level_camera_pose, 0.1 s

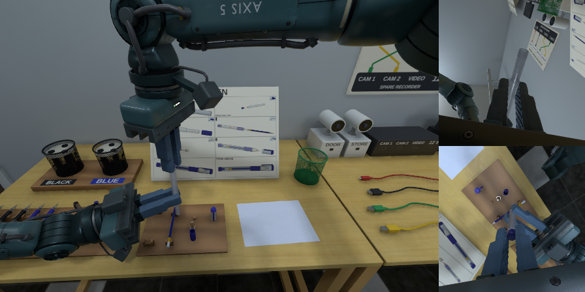R -83 204 272, -1 100 0, -36 0 -93, 11. L -89 287 271, 94 -18 29, -29 0 96, 11. Base. Camera 438, 0 54 84, 100 0 0
R479551318499600500464500407011 L478572318594482529471500596011 B500500500

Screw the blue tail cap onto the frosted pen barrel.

R479551318500600500422500437000 L478572318594483529471499596000
